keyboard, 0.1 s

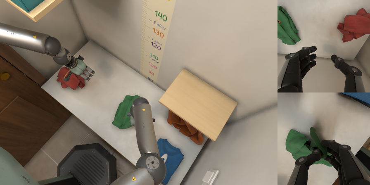R 2 1060 220, 0 100 0, -20 0 -98, 0, tips 0 -5 143, 23 3 144, 0 12 147, -23 2 144. L -295 913 470, 18 97 17, -79 4 61, 40, tips 0 29 145, 23 -28 147, 0 -28 146, -23 -28 147. Base. Camera 1176, 1 94 35, 100 -1 0

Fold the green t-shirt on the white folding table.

R> r2 s1
